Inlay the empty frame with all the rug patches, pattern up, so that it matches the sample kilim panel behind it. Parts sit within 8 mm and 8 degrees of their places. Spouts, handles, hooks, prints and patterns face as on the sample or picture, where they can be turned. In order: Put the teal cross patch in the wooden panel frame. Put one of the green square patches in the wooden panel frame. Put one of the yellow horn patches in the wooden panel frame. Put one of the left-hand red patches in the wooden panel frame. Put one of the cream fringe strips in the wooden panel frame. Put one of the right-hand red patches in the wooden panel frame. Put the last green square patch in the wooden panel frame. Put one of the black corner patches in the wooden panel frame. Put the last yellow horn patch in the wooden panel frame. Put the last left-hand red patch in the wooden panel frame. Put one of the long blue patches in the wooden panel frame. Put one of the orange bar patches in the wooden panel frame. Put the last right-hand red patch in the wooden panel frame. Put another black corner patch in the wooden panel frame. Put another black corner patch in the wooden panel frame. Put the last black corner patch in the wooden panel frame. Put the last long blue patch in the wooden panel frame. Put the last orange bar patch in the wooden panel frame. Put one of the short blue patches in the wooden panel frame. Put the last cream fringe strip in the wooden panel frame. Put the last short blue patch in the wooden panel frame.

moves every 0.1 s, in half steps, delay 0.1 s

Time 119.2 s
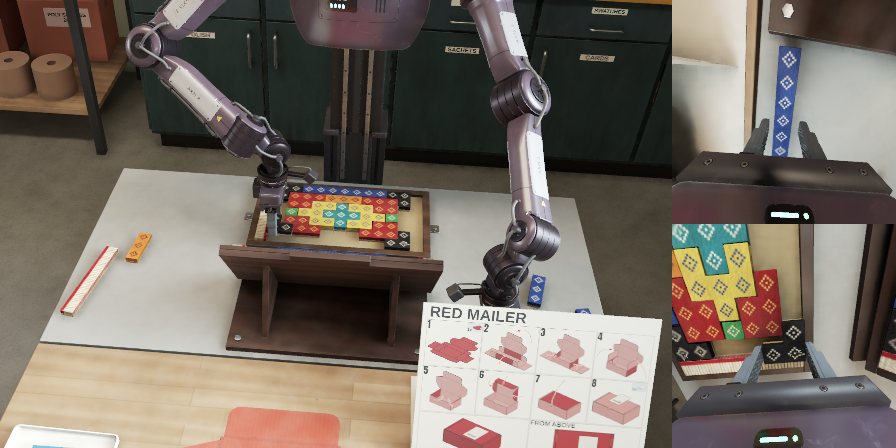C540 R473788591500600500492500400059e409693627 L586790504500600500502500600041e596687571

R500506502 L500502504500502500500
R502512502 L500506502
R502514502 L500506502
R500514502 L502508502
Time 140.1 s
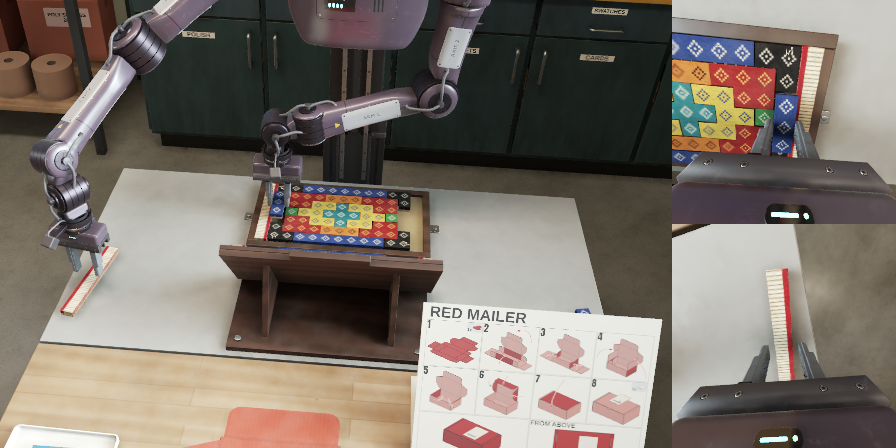C540 R374791553500600500403500525041e406683610 L475787610500600500400500508029e564716623

hold
hold
hold
R502496500 L502498500 B499500500
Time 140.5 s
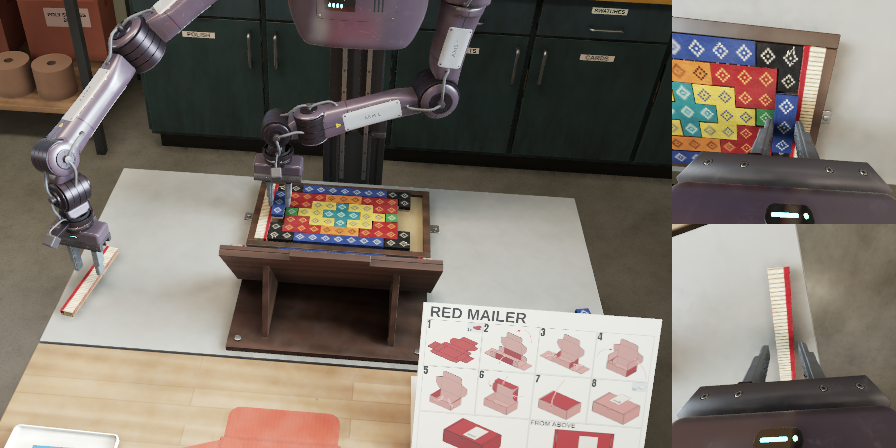C540 R374790554500600500403500525041e406683611 L476787610500600500400500508029e564716623

R502496494 L502498494 B497500500
R503496488 L501498486 B493500500
R503496484 L501498482 B490500500
R501496484 L501498482 B488500500
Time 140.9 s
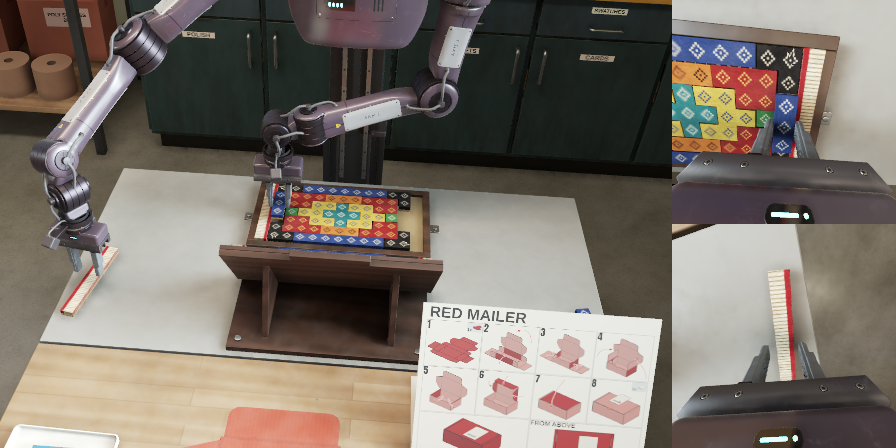C540 R374790553500600500403500525041e408683609 L476787609500600500400500508029e564716625

R501496486 L501498484 B489500500
R503496488 L499500486 B492500500
L499500492 B496500500
hold
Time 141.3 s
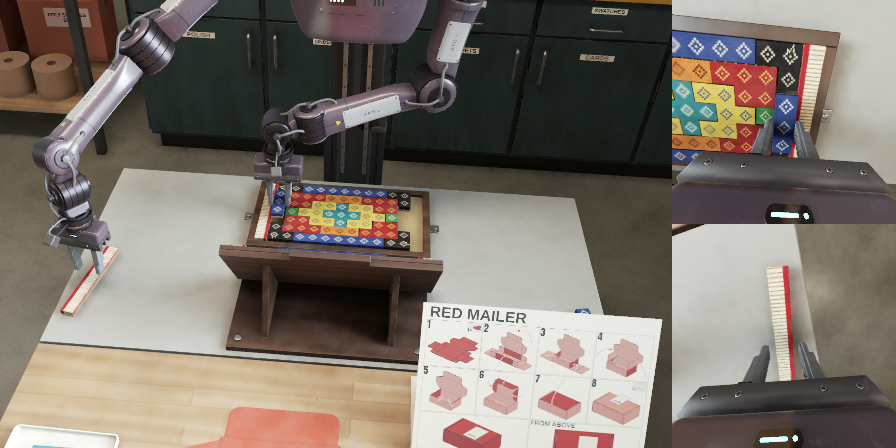C540 R374790554500600499403500525041e411682607 L475787610500600500400500508029e563715628

hold
R504496502
hold
L504498504
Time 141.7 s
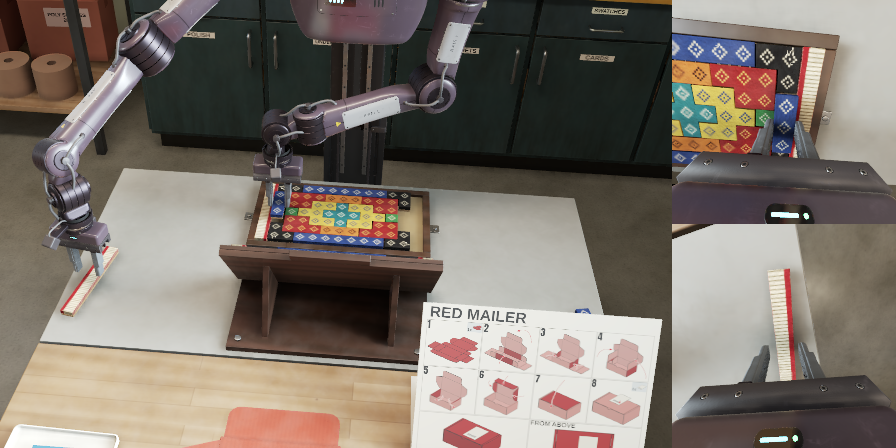C540 R374790553500600500403500525041e411682607 L475787610500600500400500508029e563715628

hold
hold
hold
hold
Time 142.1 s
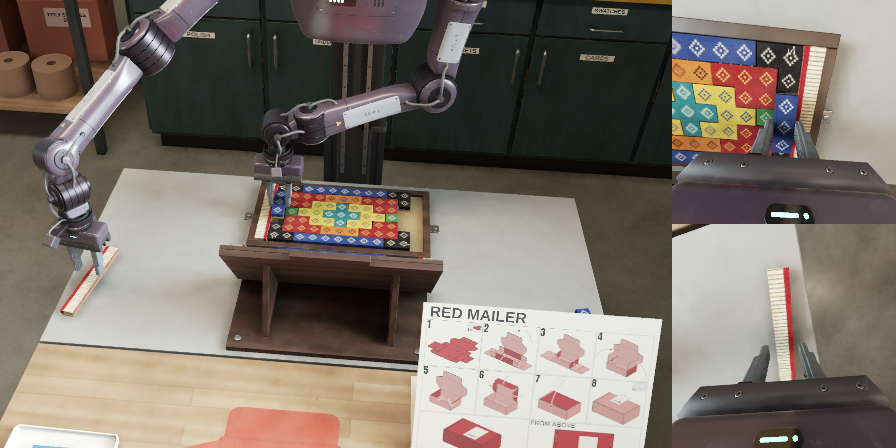C540 R374790554500600500403500525041e411682607 L476787610500600500400500508029e563715628

R500504502 L502506504
R498512502 L502512506
R502516500e535498455 L502512504
R506520502e519504482 L502510502
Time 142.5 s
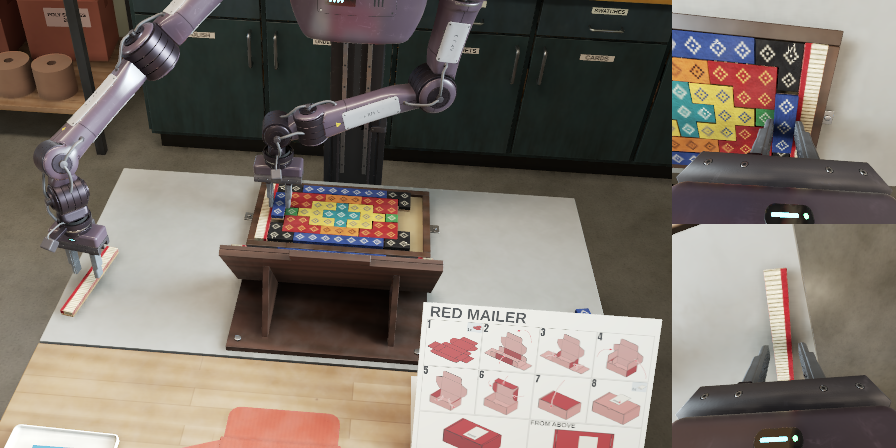C540 R373793553500600499403500525041e416682599 L476790610500600500400500508029e563715628

R509522509e508510501 L502510502
R505514510e505510508 L500510502
R502506506500502502500e501510508 L502506502
R504500506500502502484e501508508 L502500502500498500510
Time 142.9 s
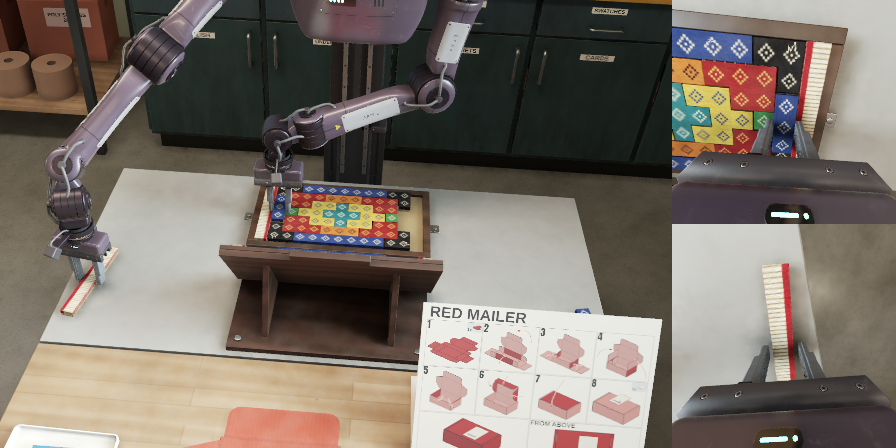C540 R374798554500600500403500525041e417684600 L475792610500600500400500508029e562715627

Re500506506 L502500502500498500505
hold
hold
hold
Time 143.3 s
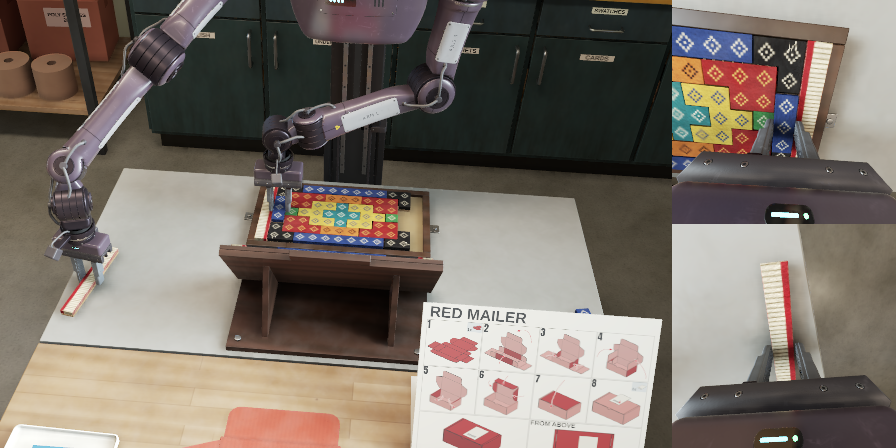C540 R374798554500600500403500525029e417685601 L476792610500600500400500507034e562715627

hold
R504492502 L502498502
R502480502500500500495e491506517 L504488502
R504464504e481516542 L504476500
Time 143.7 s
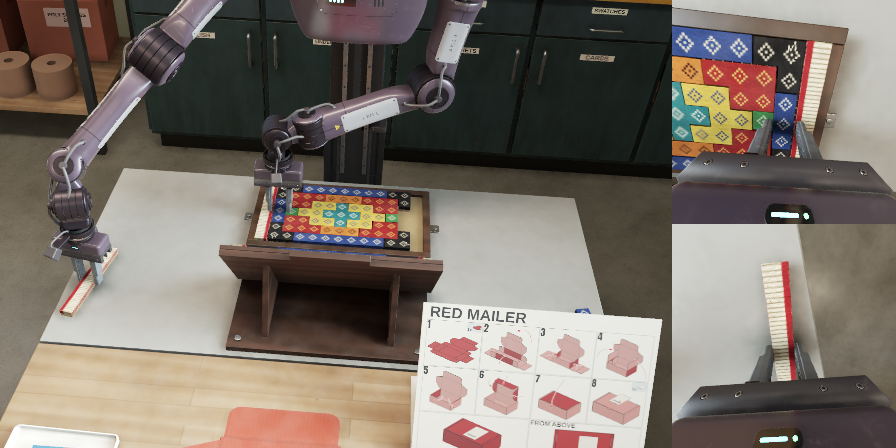C540 R374797553500600500403500526029e416685603 L476791610500600500400500507034e562715628

R505440508e469514561 L506472500
R507422507e466504557 L510472499
R506442506e486504531 L510482499
R504474502e507512509
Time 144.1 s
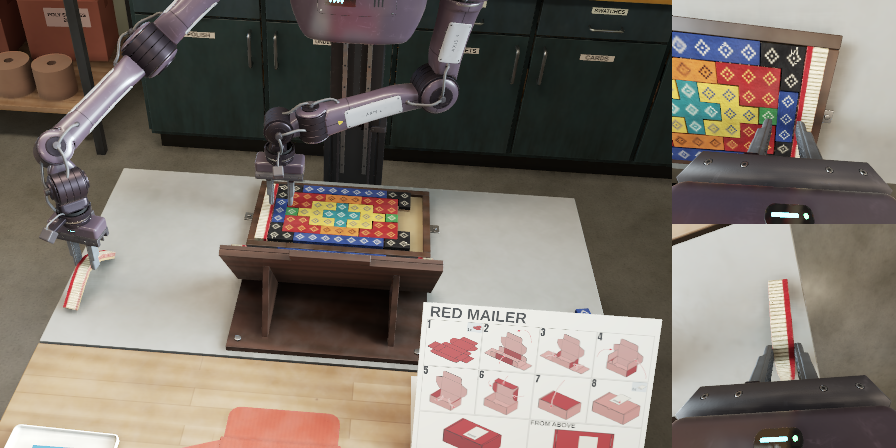C540 R374784554499600500403499525029e411688616 L477786610500600500400500507034e564716629

Re516520501
Re518522503
Re520522504
Re522522504
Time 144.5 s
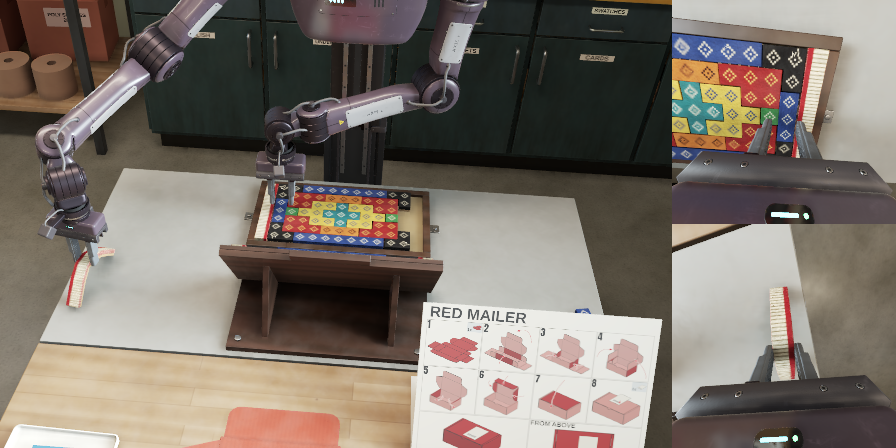C540 R374784553500600500403500525029e414693617 L477786610500600500400500507034e564716629

Re524524504
Re526524502 L502498502
Re526522500
Re528520500
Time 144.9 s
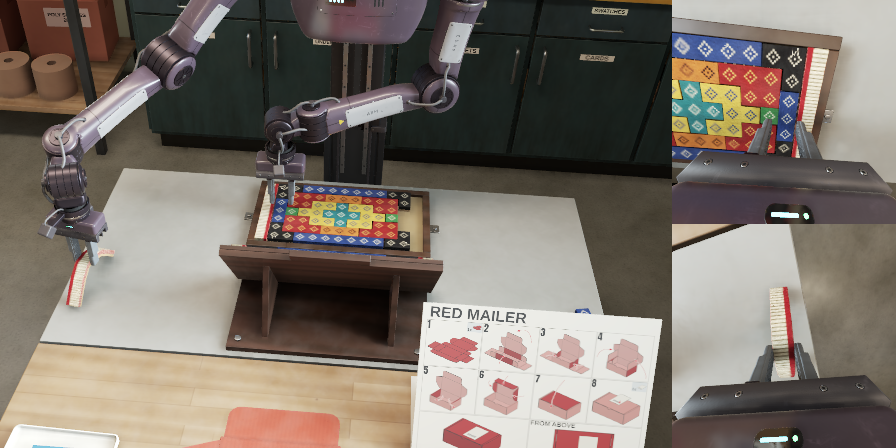C540 R374784554500600500403500525029e420699619 L477786610500600500400500507034e564716629

Re528520500
Re528518498
Re526516496
Re526512496
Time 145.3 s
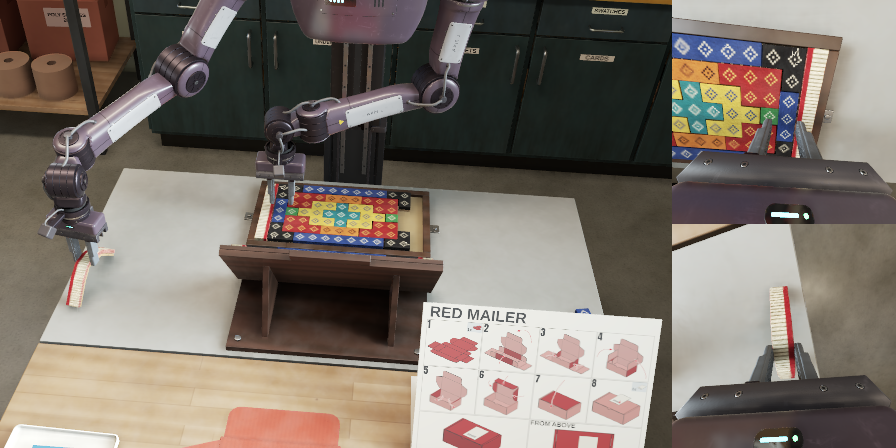C540 R374784554500600500403500525029e427703619 L477786610500600500400500507034e564716629

Re524510494
Re521510492
Re519508492
Re517506491
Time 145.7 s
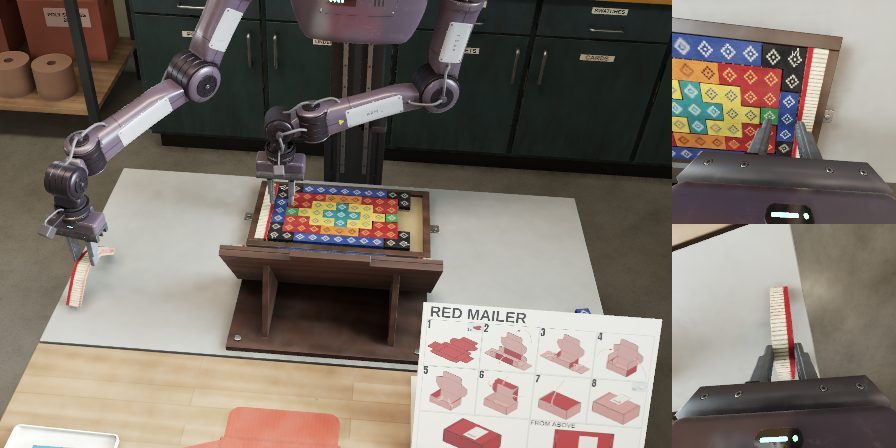C540 R374784554500600500403500525029e433706618 L477786610500600500400500507034e564716629

Re517504489
R502498502500500500500
Re511500485
Re515498483
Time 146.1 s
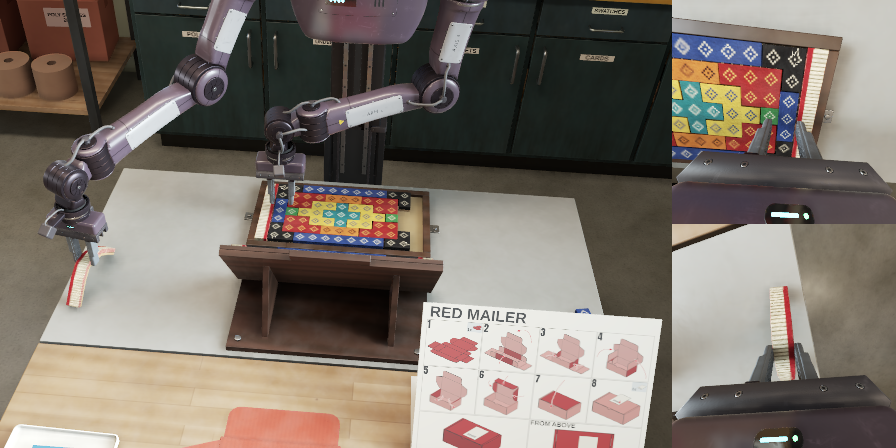C540 R374784554500600500403500525029e436707616 L477786610500600500400500507034e564716629

R506480504 L514500495500500500507
R509442507 L541500481
R524426520 L568500470500498500500
R547436536500498500500 L585498463
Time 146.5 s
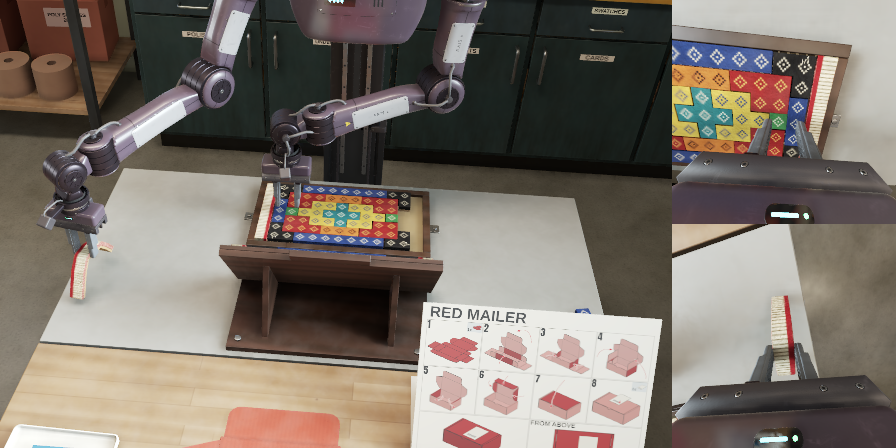C540 R376774555500600500403500525029e441710619 L485786606500600500400500506034e571716630

R570460553 L593498456500496500500
R583480564500498500500 L595500454
R592492569500496500500 L593500454500498500500
R596498567 L591500455498496500500
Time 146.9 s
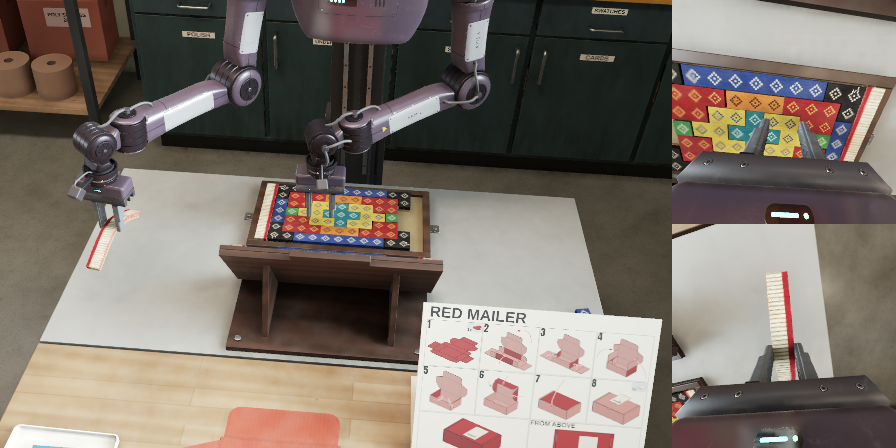C540 R393768568499600499403499523029e456716634 L505786595500600501400500504041e584716636

R597500564502498498500 L591500455
R599500560502496498500 L591500455500498500500
R601500554e553490584 L593498454500496498500
R604500550500498500500 L593498454500496498500
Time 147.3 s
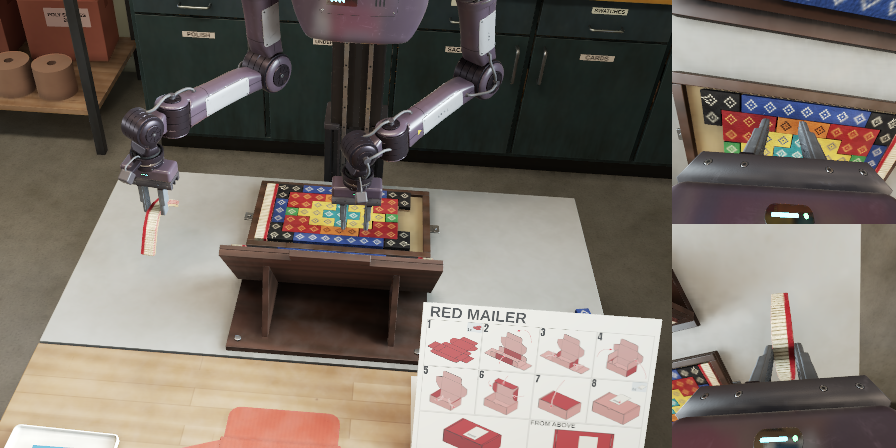C540 R415768581500600500402500521029e471715652 L525786585500600500400500502041e591714644

R606500546500498500500 L591500455
R606500540500496498500 L591500455500496500500
R607500534500496498500 L591500455
R609500529 L591500455e486502503
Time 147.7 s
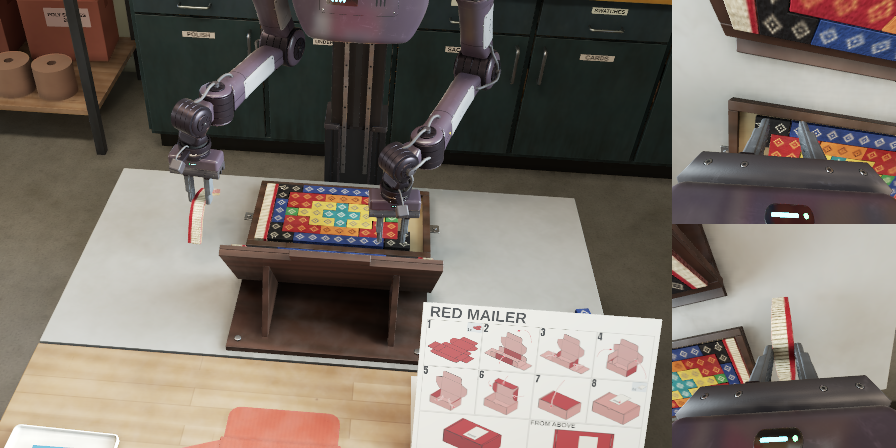C540 R439768590500600500402500519029e476709672 L546786575500600501400500500041e589714650

R608500525500498500500 L591498455498496498500e485504493
R610500521500496500500 L591498453e481506487
R612500519500496498500 L591498455500496500500e480506478
R612500517500496498500 L591498455e483506469
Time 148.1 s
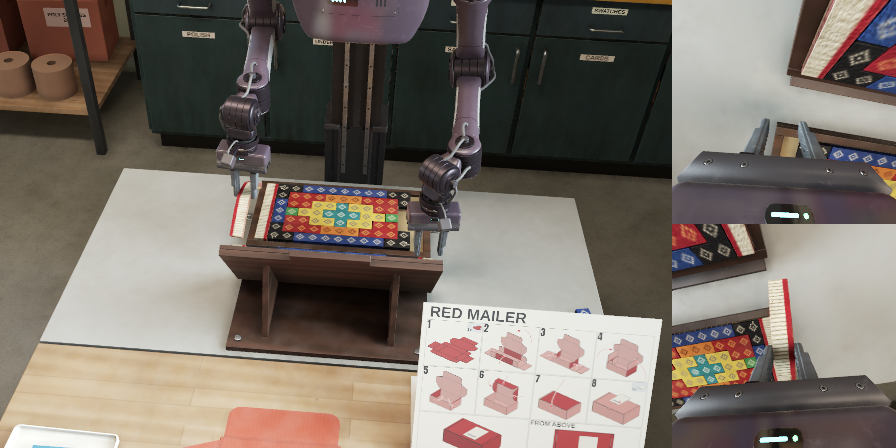C540 R464768595499600500401499517029e460703684 L566786564500600500400500497041e584715647

R614500515 L591500455500496498500e491508463
R612500515500498498500 L591500455e498508456
R611500513500496498500 L593498454500498500500e506504451
R611500511500496500500 L593498454500496500500e514500447
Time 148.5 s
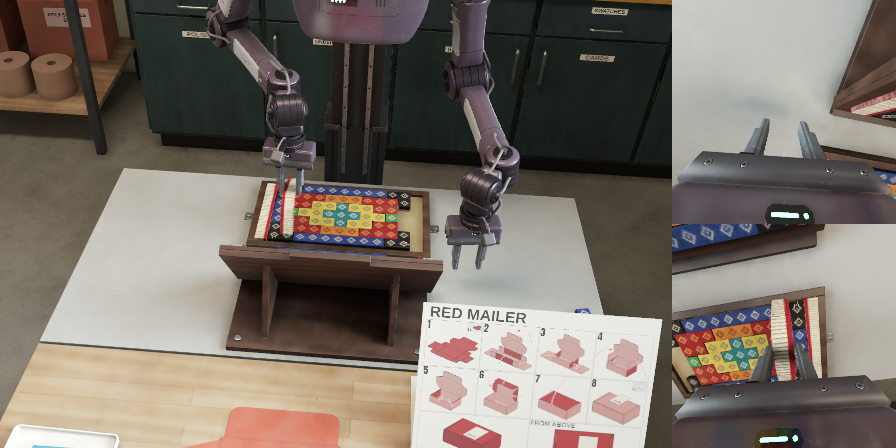C540 R489768598500600500401500514029e440706673 L586786554500600500400500495041e583716637

R609500509 L593498454
R611498509500498500500 L591498455498498498500
R611498507500496500500 L591498457498496498500
R611498505500496500500 L593496456
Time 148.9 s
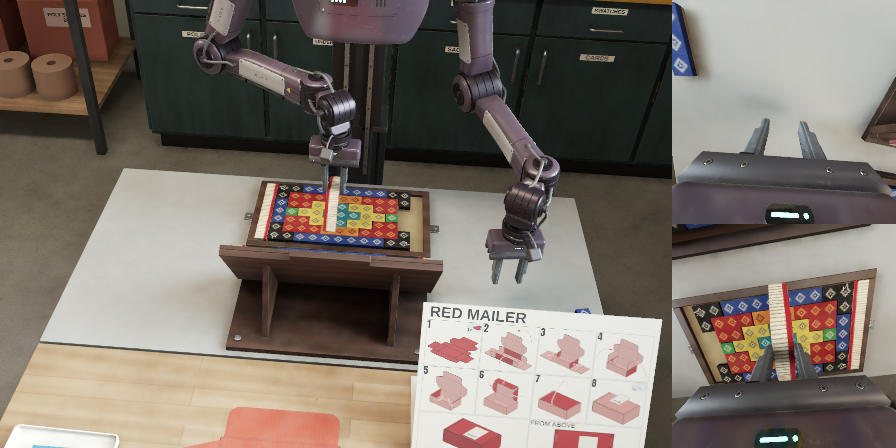C540 R514768601500600500401500512029e441712653 L607786543500600500400500492041e590715625

R613500505 L591496455500496500500
R613500505500496498500 L589498455
R609498505 L589500457
R607498507 L587504457500498498500
